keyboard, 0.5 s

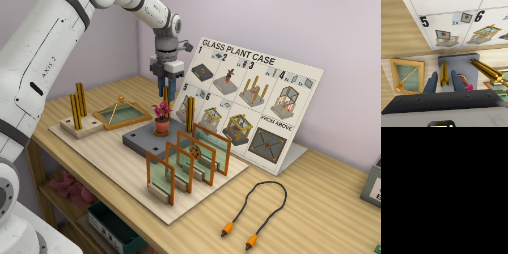R -60 427 949, 0 100 0, 73 0 -69, 34. Camera 563, 2 50 87, 100 -4 0

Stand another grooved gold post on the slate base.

> a22 r52 w2
